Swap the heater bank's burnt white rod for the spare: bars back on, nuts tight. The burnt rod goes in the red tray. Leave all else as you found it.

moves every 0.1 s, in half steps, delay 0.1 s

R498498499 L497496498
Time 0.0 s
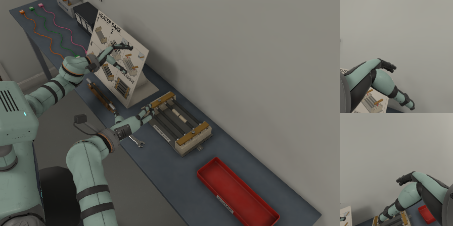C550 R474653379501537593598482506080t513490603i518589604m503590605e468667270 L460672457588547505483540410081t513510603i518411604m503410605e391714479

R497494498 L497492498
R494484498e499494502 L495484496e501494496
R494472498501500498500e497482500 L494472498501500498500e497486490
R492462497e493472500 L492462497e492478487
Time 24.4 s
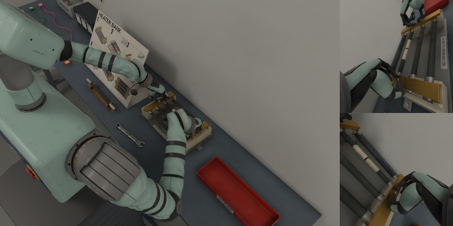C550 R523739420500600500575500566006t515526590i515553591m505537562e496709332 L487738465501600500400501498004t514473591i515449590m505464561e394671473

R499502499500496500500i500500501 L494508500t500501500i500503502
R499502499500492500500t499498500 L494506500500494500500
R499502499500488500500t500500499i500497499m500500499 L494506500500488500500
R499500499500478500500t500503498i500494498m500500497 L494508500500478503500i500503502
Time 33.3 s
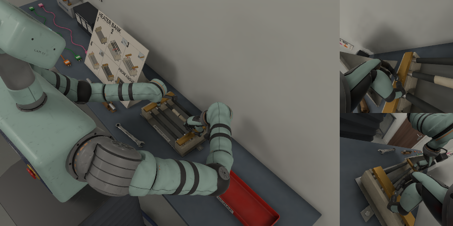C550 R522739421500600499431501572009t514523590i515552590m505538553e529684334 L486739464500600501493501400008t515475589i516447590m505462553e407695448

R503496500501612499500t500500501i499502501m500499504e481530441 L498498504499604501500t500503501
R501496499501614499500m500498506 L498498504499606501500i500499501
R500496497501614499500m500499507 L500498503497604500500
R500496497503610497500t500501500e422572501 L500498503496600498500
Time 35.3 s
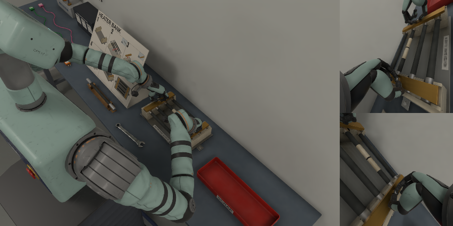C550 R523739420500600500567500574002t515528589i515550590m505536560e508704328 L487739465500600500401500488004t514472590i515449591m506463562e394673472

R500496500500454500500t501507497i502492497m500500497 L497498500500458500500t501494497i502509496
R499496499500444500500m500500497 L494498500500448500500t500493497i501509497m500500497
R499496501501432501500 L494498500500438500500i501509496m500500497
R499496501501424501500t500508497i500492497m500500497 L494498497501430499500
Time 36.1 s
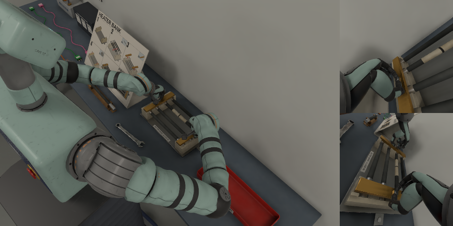C550 R523739421500600500464500593002t514529590i515549591m506537555e530683328 L486738465500600499458499409002t515472590i516450591m506463555e401691456

R493496501500414500500 L495502494503420500500e558534430
R493498501500420500500 L496500496501426501500e561522433
R494498500499428501500 L496500496501434501500m500499499
R494498500499438501500 L497500497501442501500
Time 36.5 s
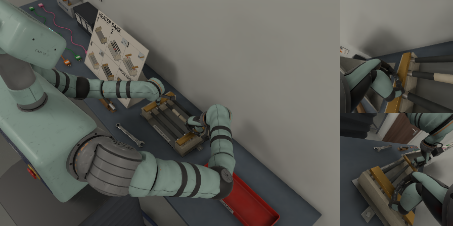C550 R523739421500600500417500556002t514528590i515548591m505537553e531680340 L486739464500600500513500401002t515472590i516451591m506463554e413697441

R494498500500450500500 L497500497500454500500
R494498500499462499500 L497500497500464500500
R496498498499478499500 L496500498500480500500
L496500498500494500500
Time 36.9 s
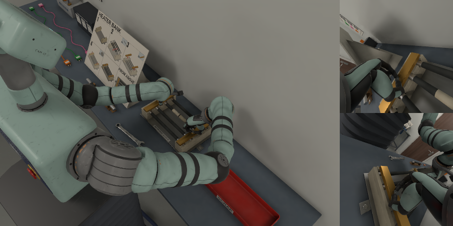C550 R523739421499600500404499529002t514528590i515548591m505537553e529679348 L486739464500600500539500408002t515472590i516451591m506462553e420697434

hold
R496498498
Rt502507497i501494497m500500499 Lt501494498i501507497
Rt500502499i500498499m500500499 Lt500498499i500502499
R496500498500502500500t500499500i500501500m500500501 L496502498t500501500i500499500
R496500498500508500500t500499500m500500501 L496502498500506500500t500502500
R496498498499516499500t500498500i500502500 L496502498500514500500t500502500i500498500e489498518
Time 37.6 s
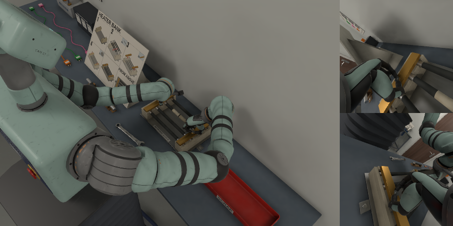C550 R522739421499600500405499531004t513526590i515549591m505537554e529679348 L486739464500600500537500407004t515473589i516450590m506462553e420697434

R497498500499534499500t500498500i499503500 L496502498499530501500t500503500i500497500
R497496500500554500500t500496500i499504500 L494500500499550501500t499504501i499496501
R499496501501576499500t500496500 L496500501500570500500t499504501i499496501e443490571
R500494500501594499500 L497498503499586499500t499504501
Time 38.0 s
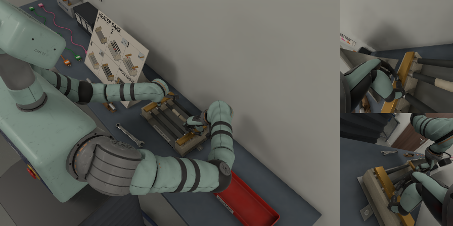C550 R522739421500600499425501566010t513523590i515553591m505537554e531681338 L486739464500600501502501400008t514476589i515447590m506462553e411696444

R501494499500606500500t501500500i500502500m500500501e499514431 L497498503497598500500
R503494500501612499500m500499504 L497496503499604501500i500498501
R501494499501614499500t501502500m500499506e465546459 L498496504499606501500
R500496497503614500500i500501501m500499506 L500496506497606500500i499500501m500501509
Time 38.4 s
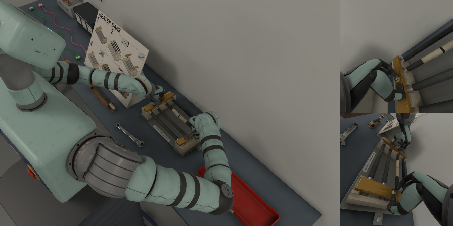C550 R523738420499600498498502600010t514523590i515554591m505536557e528686325 L486739465499600501431500427012t514478590i515445591m506462553e397685463

R500498497503608497500m500500505 L500496503496600498500t501496499i500504499m500501508
R499498496502598496500 L501496501496590498500t501492498i501507498m500500504
R499498496502580496500 L500496500499570499500t501491497i501508497m500500497e506442533
R499498499500558497500 L499496499499550499500t500501501i499497501m500500502
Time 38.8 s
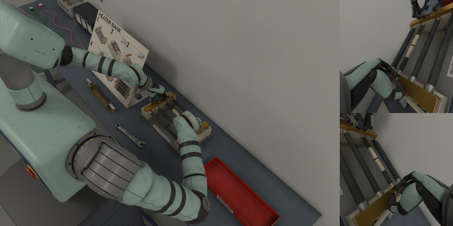C550 R523738420499600500565501576010t514523590i515555592m505536562e513700327 L487739465499600501401500485004t515473589i515448590m506463559e394672472

R499498499500532497500 L499496499499528499500t500504502i499495502
L497496497499510499500t500506502i499494502
L497496497t500503501i499495502
hold
